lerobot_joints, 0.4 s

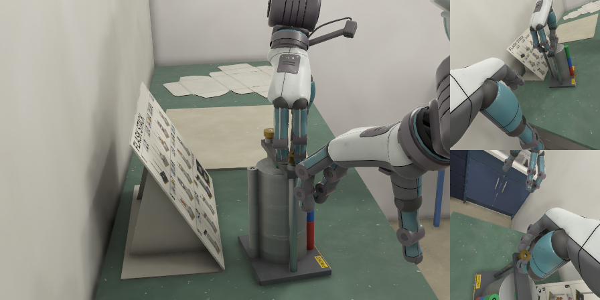R joints 149 14 -117 108 107 -30 16, 592 214 246, 0 0 -100, 31 95 0, 15, tips 22 41 152, 34 76 154, 8 77 154. L joints 82 99 -52 107 134 -60 -46, 552 501 262, 3 -23 -97, -66 73 -19, 119, tips 22 14 152, 30 -130 154, 6 -130 154. Torso joints 450. Base. Camera 734 1163 620, -3 -93 -36, -100 4 -4
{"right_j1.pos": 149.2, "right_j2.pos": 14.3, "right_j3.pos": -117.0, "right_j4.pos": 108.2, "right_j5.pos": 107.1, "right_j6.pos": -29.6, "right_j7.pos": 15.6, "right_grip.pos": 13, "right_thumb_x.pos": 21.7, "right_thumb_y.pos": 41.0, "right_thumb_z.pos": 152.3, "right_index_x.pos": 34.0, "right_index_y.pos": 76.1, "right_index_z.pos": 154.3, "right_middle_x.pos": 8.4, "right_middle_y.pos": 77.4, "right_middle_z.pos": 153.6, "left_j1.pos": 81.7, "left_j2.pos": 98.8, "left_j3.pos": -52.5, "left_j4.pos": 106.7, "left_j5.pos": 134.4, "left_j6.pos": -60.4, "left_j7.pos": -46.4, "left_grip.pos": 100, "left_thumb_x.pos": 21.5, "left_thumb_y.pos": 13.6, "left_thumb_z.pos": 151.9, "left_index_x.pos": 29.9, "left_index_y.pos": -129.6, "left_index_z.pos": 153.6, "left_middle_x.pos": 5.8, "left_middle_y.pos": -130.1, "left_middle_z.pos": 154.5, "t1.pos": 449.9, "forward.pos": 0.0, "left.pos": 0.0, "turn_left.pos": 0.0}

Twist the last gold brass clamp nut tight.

{"right_j1.pos": 159.1, "right_j2.pos": 8.3, "right_j3.pos": -124.4, "right_j4.pos": 112.9, "right_j5.pos": 86.3, "right_j6.pos": -28.9, "right_j7.pos": 62.6, "right_grip.pos": 0, "right_thumb_x.pos": 22.7, "right_thumb_y.pos": 55.1, "right_thumb_z.pos": 148.3, "right_index_x.pos": 32.2, "right_index_y.pos": 67.1, "right_index_z.pos": 151.5, "right_middle_x.pos": 8.2, "right_middle_y.pos": 70.7, "right_middle_z.pos": 150.9, "left_j1.pos": 81.7, "left_j2.pos": 98.6, "left_j3.pos": -52.3, "left_j4.pos": 106.8, "left_j5.pos": 134.0, "left_j6.pos": -60.4, "left_j7.pos": -46.0, "left_grip.pos": 100, "left_thumb_x.pos": 21.5, "left_thumb_y.pos": 13.6, "left_thumb_z.pos": 151.9, "left_index_x.pos": 29.9, "left_index_y.pos": -129.6, "left_index_z.pos": 153.6, "left_middle_x.pos": 5.8, "left_middle_y.pos": -130.1, "left_middle_z.pos": 154.5, "t1.pos": 450.1, "forward.pos": -0.1, "left.pos": -0.1, "turn_left.pos": 0.0}
